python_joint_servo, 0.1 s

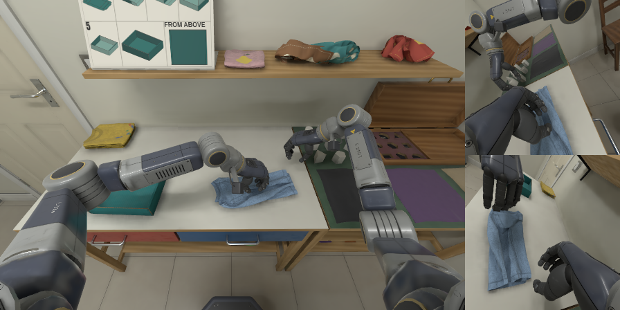R joints 33 57 -34 61 -118 91 122, 597 -246 932, 0 0 -100, 48 88 0, 28, tips 15 25 124, 21 68 125, 4 69 125, -13 69 122, -28 71 110. L joints 21 73 -87 91 75 -54 -4, 456 -75 932, 1 -3 -100, -31 95 -3, 23, tips 15 -28 124, 21 -66 125, 4 -66 125, -13 -66 122, -28 -68 109. Torso joints 584. Base. Head 0 46. Camera 115 -2 1446, 69 0 -72, 0 -100 0
right.servo_j([0.579, 0.989, -0.594, 1.056, -2.053, 1.585, 2.133])
right.gripper.move(0.028)
right.move_thumb(0.015, 0.025, 0.124)
right.move_index(0.021, 0.068, 0.125)
right.move_middle(0.004, 0.069, 0.125)
right.move_ring(-0.013, 0.069, 0.122)
right.move_little(-0.028, 0.071, 0.110)
left.servo_j([0.368, 1.271, -1.516, 1.586, 1.313, -0.949, -0.071])
left.gripper.move(0.023)
left.move_thumb(0.015, -0.028, 0.124)
left.move_index(0.021, -0.066, 0.125)
left.move_middle(0.004, -0.066, 0.125)
left.move_ring(-0.013, -0.066, 0.122)
left.move_little(-0.028, -0.068, 0.109)
torso.move(0.584)
base.move(0.000, 0.000, 0.000)
head.move(-0.001, 0.799)

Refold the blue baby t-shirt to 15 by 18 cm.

right.servo_j([0.573, 0.989, -0.597, 1.065, -2.057, 1.584, 2.146])
right.move_thumb(0.015, 0.026, 0.124)
right.move_middle(0.004, 0.068, 0.125)
right.move_ring(-0.013, 0.068, 0.122)
left.servo_j([0.385, 1.268, -1.517, 1.595, 1.317, -0.948, -0.080])
base.move(0.000, -0.039, 0.000)
head.move(-0.001, 0.797)
